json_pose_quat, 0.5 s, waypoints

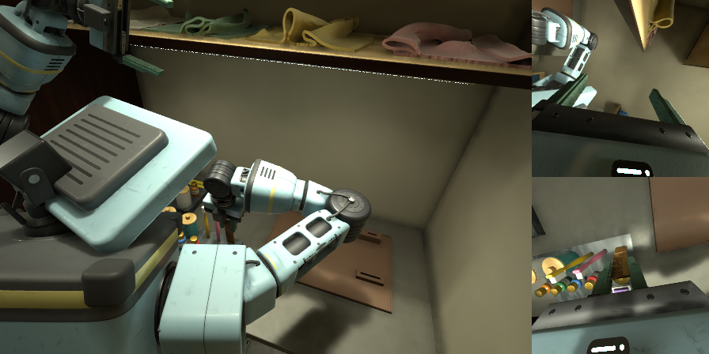R 406 -224 133, 20 -2 -98, -36 -93 -5, 27. L 355 -129 647, -22 -92 -32, -4 -31 95, 110. Base. Camera -203 -317 734, 82 -2 -57, 0 -100 3
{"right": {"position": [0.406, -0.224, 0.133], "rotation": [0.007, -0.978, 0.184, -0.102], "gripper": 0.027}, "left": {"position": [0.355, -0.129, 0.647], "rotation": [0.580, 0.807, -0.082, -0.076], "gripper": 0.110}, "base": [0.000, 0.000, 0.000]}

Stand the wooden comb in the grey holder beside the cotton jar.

{"right": {"position": [0.405, -0.224, 0.126], "rotation": [0.007, -0.977, 0.188, -0.102], "gripper": 0.017}}
